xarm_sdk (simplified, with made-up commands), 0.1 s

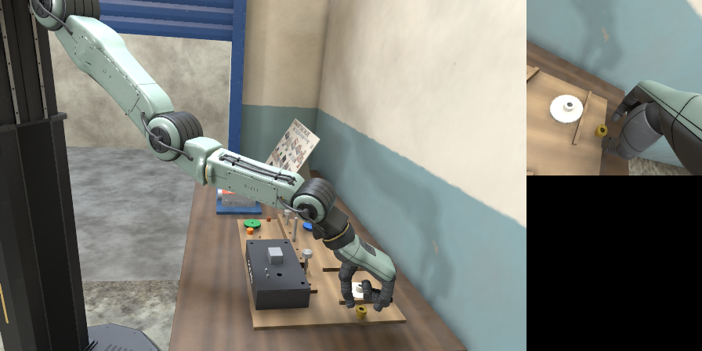R 842 -112 858, 4 0 -100, 100 8 4, 22, tips 19 28 149, 20 85 151, 8 53 89, -14 49 80. Base. Camera 748 -782 1343, -20 92 -32, 97 23 7
arm.set_servo_cartesian([841.9, -111.6, 858.1, 177.8, 0.2, 94.8])
arm.set_gripper_position(159)
arm.move_thumb(19.5, 28.1, 148.7)
arm.move_index(20.1, 84.7, 150.5)
arm.move_middle(8.1, 52.6, 89.3)
arm.move_ring(-13.5, 48.6, 79.7)
base.move(0.0, 0.0, 0.0)

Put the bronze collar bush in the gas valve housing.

arm.set_servo_cartesian([842.3, -110.5, 857.5, 177.8, 0.2, 94.9])
arm.set_gripper_position(155)
arm.move_thumb(19.4, 28.7, 148.7)
arm.move_index(20.0, 84.4, 150.5)
arm.move_middle(8.1, 52.6, 89.4)
arm.move_ring(-13.5, 48.6, 79.1)
